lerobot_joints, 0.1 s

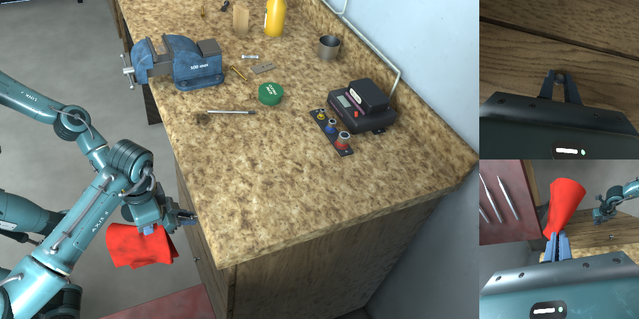R joints 95 51 -78 95 94 -106 32, 478 -269 448, 1 0 -100, -22 97 -1, 4. L joints 56 -9 -112 41 12 -54 109, 592 -20 65, 78 10 -62, -13 99 0, 20. Torso joints 311. Base. Camera 529 -740 1180, 19 63 -75, 97 -23 5
{"right_j1.pos": 95.5, "right_j2.pos": 51.0, "right_j3.pos": -77.6, "right_j4.pos": 94.9, "right_j5.pos": 94.4, "right_j6.pos": -106.1, "right_j7.pos": 31.9, "right_grip.pos": 3, "left_j1.pos": 55.9, "left_j2.pos": -9.0, "left_j3.pos": -112.5, "left_j4.pos": 41.2, "left_j5.pos": 12.3, "left_j6.pos": -54.0, "left_j7.pos": 108.7, "left_grip.pos": 18, "t1.pos": 311.0, "forward.pos": 0.0, "left.pos": 0.0, "turn_left.pos": 0.0}

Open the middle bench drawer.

{"right_j1.pos": 95.5, "right_j2.pos": 50.9, "right_j3.pos": -77.6, "right_j4.pos": 94.9, "right_j5.pos": 94.4, "right_j6.pos": -106.1, "right_j7.pos": 32.0, "right_grip.pos": 3, "left_j1.pos": 55.9, "left_j2.pos": -8.7, "left_j3.pos": -112.5, "left_j4.pos": 42.1, "left_j5.pos": 12.0, "left_j6.pos": -54.6, "left_j7.pos": 109.1, "left_grip.pos": 0, "t1.pos": 310.9, "forward.pos": 0.2, "left.pos": 0.0, "turn_left.pos": 0.0}
